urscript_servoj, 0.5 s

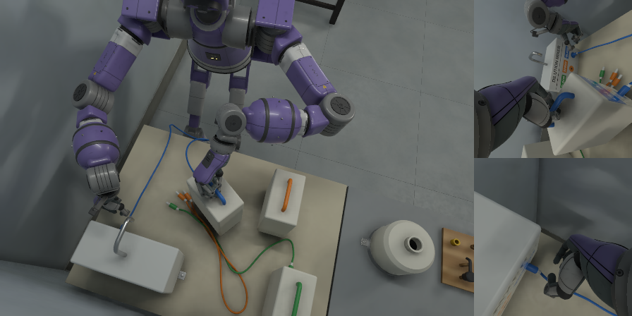R joints 91 27 -54 72 48 -103 134, 631 -184 861, 21 45 -87, -14 -86 -48, 12, tips 17 28 107, 18 66 108, 6 43 74, -10 40 66. L joints 113 44 -77 120 49 -79 18, 552 107 1011, 37 36 -85, -69 73 1, 0, tips 17 -40 123, 23 -49 125, 7 -53 125, -10 -41 57. Torso joints 393. Base. Camera 814 166 1840, -41 -2 -91, -16 99 5
servoj([1.5963, 0.4722, -0.9353, 1.2513, 0.8412, -1.7923, 2.3474]) # right
rq_move(223) # right
set_thumb([0.017, 0.028, 0.107]) # right
set_index([0.018, 0.066, 0.108]) # right
set_middle([0.006, 0.043, 0.074]) # right
set_ring([-0.010, 0.040, 0.066]) # right
servoj([1.9769, 0.7644, -1.3357, 2.0937, 0.8592, -1.3783, 0.3217]) # left
rq_move(255) # left
set_thumb([0.017, -0.040, 0.123]) # left
set_index([0.023, -0.049, 0.125]) # left
set_middle([0.007, -0.053, 0.125]) # left
set_ring([-0.010, -0.041, 0.057]) # left
set_torso([0.393])
set_base([0.000, 0.000, 0.0000])

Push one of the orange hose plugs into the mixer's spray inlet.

servoj([1.5926, 0.4779, -0.9336, 1.2646, 0.8425, -1.7955, 2.3527]) # right
set_thumb([0.017, 0.027, 0.106]) # right
set_index([0.017, 0.066, 0.108]) # right
servoj([2.0665, 0.7480, -1.3068, 2.0848, 0.9458, -1.4254, 0.3116]) # left
set_thumb([0.023, -0.086, 0.090]) # left
set_index([0.016, -0.025, 0.110]) # left
set_middle([0.004, -0.029, 0.108]) # left
set_ring([-0.010, -0.042, 0.056]) # left
set_base([0.000, 0.000, -0.0001])
